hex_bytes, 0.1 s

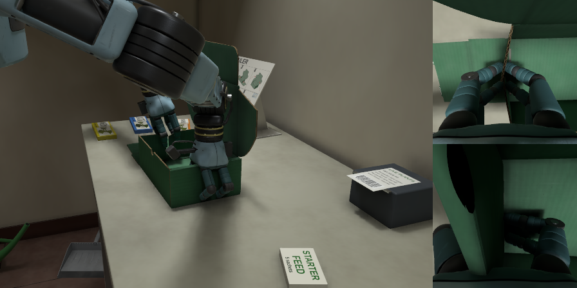R -16 391 758, -2 100 -8, -43 6 90, 8, tips 19 -18 109, 19 6 108, -19 7 108, -19 -19 109. L -120 334 984, 25 96 10, 39 0 -92, 0, tips 19 5 130, 19 -8 131, -19 -8 129, -19 8 129. Base. Camera 391, 0 33 94, 100 -1 0

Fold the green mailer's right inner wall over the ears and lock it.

7FF7FF7EA800800800EEC800800800800800800800800800800800800804800805800800800FF5800800800800800800800800800800800800800800800
